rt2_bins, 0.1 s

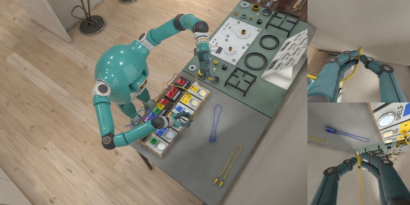R 583 -26 156, 42 72 -55, -86 51 1, 6, tips 0 -12 145, 12 11 146, -12 11 146. L 645 9 628, 63 -75 -18, 13 -13 98, 2, tips 0 11 145, 12 -8 146, -12 -10 147. Base. Camera 916 -516 1475, -39 30 -87, 77 62 -13

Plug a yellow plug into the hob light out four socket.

0 128 128 128 128 128 128 255 128 128 128 128 128 128 128 128 128 128 128 128 128 128 128 255 128 128 128 128 128 128 128 128 128 128 128 128
